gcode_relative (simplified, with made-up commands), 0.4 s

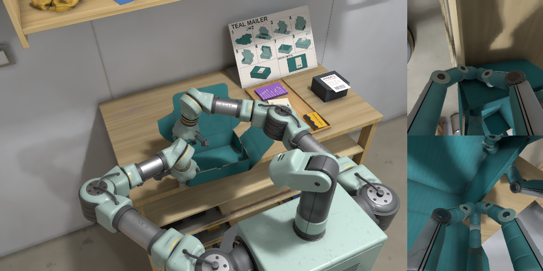R 623 98 94, 16 22 -96, 9 97 24, 0, tips 0 -8 147, 7 4 147, -6 4 148. L 541 117 30, 35 -14 -93, 84 49 24, 3, tips 0 8 142, 7 1 141, -13 -6 145. Base. Camera -318 356 1061, 69 -26 -68, -39 -92 -5

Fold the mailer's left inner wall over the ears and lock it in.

T1 G91 G1 X-0.6 Y-0.1 Z-12.2
T2 G91 G1 X-0.5 Y-0.2 Z0.3 A0.0 B0.0 C0.0 S20.7
